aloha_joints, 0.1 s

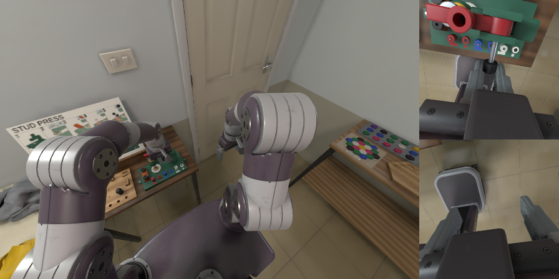R joints 29 -16 31 120 0 44 -29, 276 -309 195, 0 0 -100, 0 -100 0, 94. L joints -33 21 21 90 -4 43 36, 430 -36 154, 10 0 -100, 1 -100 0, 20. Torso joints 651. Base. Camera 7 -41 742, 54 -33 -77, -52 -86 0
[-0.572, 0.374, 0.369, 1.574, -0.076, 0.742, 0.637, 0.21, 0.508, -0.272, 0.546, 2.102, 0.000, 0.766, -0.508, 1.00, 0.651, 0.000, 0.000, 0.000]

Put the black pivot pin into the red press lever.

[-0.568, 0.381, 0.366, 1.566, -0.075, 0.747, 0.633, 0.11, 0.508, -0.272, 0.546, 2.102, 0.000, 0.766, -0.508, 1.00, 0.651, 0.000, 0.000, 0.000]
